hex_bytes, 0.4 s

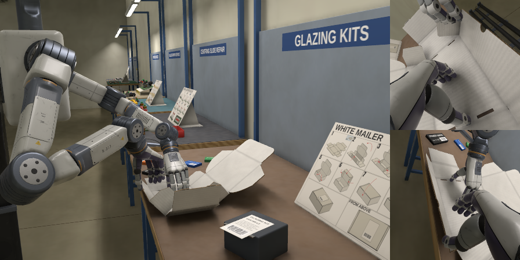R -167 381 1138, 1 100 0, 41 0 91, 57, tips 15 12 124, 21 83 126, 4 84 125, -12 85 121, -27 84 111. L -95 464 1287, 1 100 -1, -32 2 95, 82, tips 15 5 124, 21 -92 126, 4 -92 124, -12 -96 122, -28 -96 107. Base. Camera 480, -1 18 98, 100 3 0

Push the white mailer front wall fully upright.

7FA8038A48008008006048008008008008008008008008008008008007FB8138028008008008008008002CB800800800800800800800800800800800800800800800800800800
